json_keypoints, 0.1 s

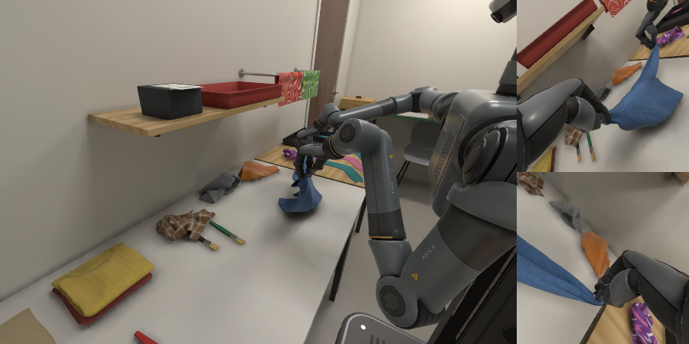R 596 -334 921, 1 -1 -100, 97 26 1, 0, tips 14 35 124, 24 48 124, 6 51 126, -13 48 121. L 437 38 1001, 22 -9 -97, -90 36 -24, 0, tips 13 -46 121, 23 -43 122, 6 -56 128, -13 -47 121. Base. Camera 232 672 1317, 47 -77 -43, -85 -53 2
{"right": {"points": [595.0, -332.8, 1040.8, 586.6, -336.5, 920.7, 605.9, -331.4, 920.9], "thumb": [14.2, 34.6, 124.2], "index": [23.6, 48.0, 124.1], "middle": [5.6, 51.1, 126.5], "ring": [-12.6, 47.7, 121.2]}, "left": {"points": [410.8, 49.2, 1118.0, 428.1, 41.7, 999.0, 446.1, 34.4, 1003.8], "thumb": [12.8, -46.5, 121.1], "index": [23.2, -43.3, 122.2], "middle": [5.6, -55.6, 128.5], "ring": [-12.6, -47.4, 121.3]}, "base": [0.0, 0.0, 0.000]}

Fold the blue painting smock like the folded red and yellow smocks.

{"right": {"points": [592.6, -333.5, 1049.6, 586.1, -336.0, 929.3, 605.5, -330.8, 929.9], "thumb": [19.2, 58.2, 116.0], "index": [22.6, 36.1, 119.2], "middle": [5.6, 41.1, 121.4], "ring": [-13.2, 47.6, 121.2]}, "left": {"points": [423.1, 52.4, 1144.6, 445.3, 43.1, 1026.6, 463.1, 35.8, 1032.2], "thumb": [22.8, -79.2, 101.1], "index": [21.7, -25.7, 111.7], "middle": [5.6, -35.1, 117.6], "ring": [-12.2, -48.2, 120.8]}}
